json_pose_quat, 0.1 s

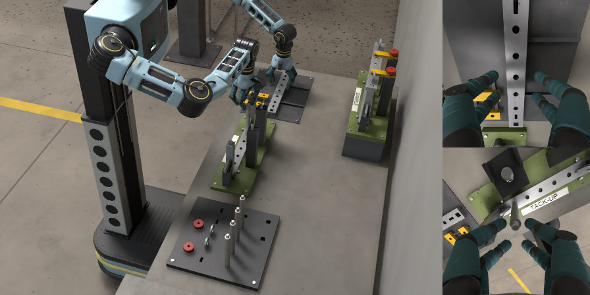R 396 89 152, 0 -3 -100, -46 -89 2, 25, tips 19 -21 131, 19 20 131, -19 16 130, -19 -15 130. L 466 386 50, 0 0 -100, 100 -1 0, 50, tips 18 33 131, 19 -33 131, -19 -33 131, -19 33 131. Base. Camera 779 -1359 1319, -23 70 -68, 95 31 0
{"right": {"position": [0.396, 0.089, 0.152], "rotation": [0.013, 0.972, -0.235, 0.004], "gripper": 0.025, "thumb": [0.019, -0.021, 0.131], "index": [0.019, 0.020, 0.131], "middle": [-0.019, 0.016, 0.130], "ring": [-0.019, -0.015, 0.130]}, "left": {"position": [0.466, 0.386, 0.050], "rotation": [0.001, 0.710, 0.704, -0.001], "gripper": 0.050, "thumb": [0.018, 0.033, 0.131], "index": [0.019, -0.033, 0.131], "middle": [-0.019, -0.033, 0.131], "ring": [-0.019, 0.033, 0.131]}, "base": [0.000, 0.000, 0.000]}

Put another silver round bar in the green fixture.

{"right": {"position": [0.400, 0.075, 0.190], "thumb": [0.019, -0.020, 0.131], "index": [0.019, 0.021, 0.131], "middle": [-0.019, 0.020, 0.131], "ring": [-0.019, -0.020, 0.130]}, "left": {"ring": [-0.019, 0.034, 0.131]}}
